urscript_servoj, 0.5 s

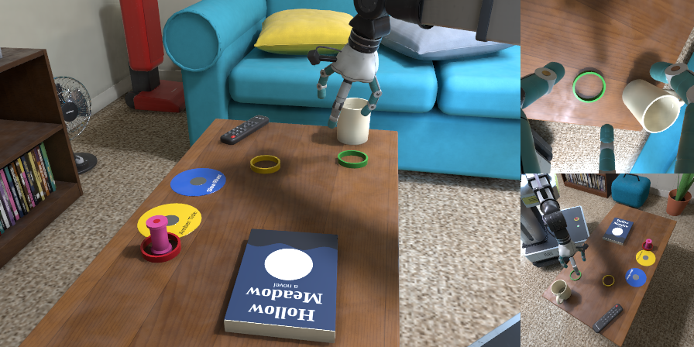R joints 79 67 81 -1 -71 64, 168 -658 131, 4 -32 -95, -80 -57 16, 99, tips 0 -58 147, 50 29 147, -50 28 147. Torso joints 304. Camera 784 66 497, -43 -76 -49, -86 51 -3
servoj([1.3852, 0.067, 0.081, -0.0220, -1.2418, 1.1163])
rq_move(78)
set_thumb([0.000, -0.058, 0.147])
set_index([0.050, 0.029, 0.147])
set_middle([-0.050, 0.028, 0.147])
set_torso([0.304])

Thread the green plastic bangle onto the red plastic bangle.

servoj([1.4322, 0.067, 0.081, 0.0000, -1.2412, 1.0481])
rq_move(77)
set_middle([-0.050, 0.029, 0.147])
